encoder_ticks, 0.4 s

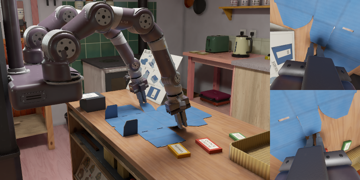R joints 0 55 29 70 -15 10 -66, 560 -197 39, 27 -5 -96, 95 -15 27, 12. L joints -2 56 34 58 -9 16 -78, 586 183 39, 28 3 -96, -96 -4 -28, 13. Torso joints 844. Base. Camera -184 -1110 516, 47 84 -26, 87 -49 -1
2046,2671,2381,2849,1876,2166,1293,12,2029,2682,2439,2704,1951,2233,1161,13,844,0,0,2048

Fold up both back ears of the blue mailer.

2021,2724,2257,2824,2044,2367,1116,12,2007,2732,2339,2653,2051,2448,1051,13,843,0,0,2048
